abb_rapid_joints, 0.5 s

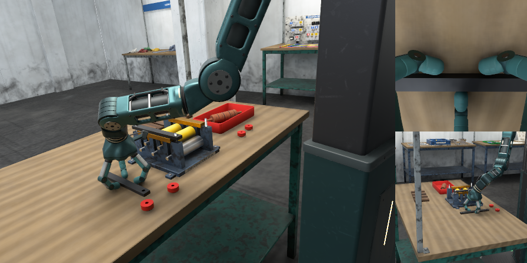R joints -52 17 67 -39 -71 -103, 387 288 -2, 0 0 -100, -96 28 0, 46, tips 0 -31 136, 27 16 136, -27 16 136. Torso joints 823. Base. Camera -323 510 411, 77 -53 -36, -59 -80 -9
MoveAbsJ [-52.2,17.0,66.9,-39.1,-71.4,-102.9], vmax, fine, tool0;
g_MoveTo 46.2;
Set_thumb [0.0,-31.2,136.4];
Set_index [27.3,15.8,136.2];
Set_middle [-27.3,15.8,136.2];
Set_torso [823.0];
Set_base [0.0,0.0,0.0];

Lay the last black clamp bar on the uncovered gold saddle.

MoveAbsJ [-52.2,17.2,66.2,-39.2,-71.2,-102.7], vmax, fine, tool0;
g_MoveTo 25.4;
Set_thumb [0.0,-18.2,135.7];
Set_index [17.5,10.5,135.5];
Set_middle [-20.9,12.4,135.6];
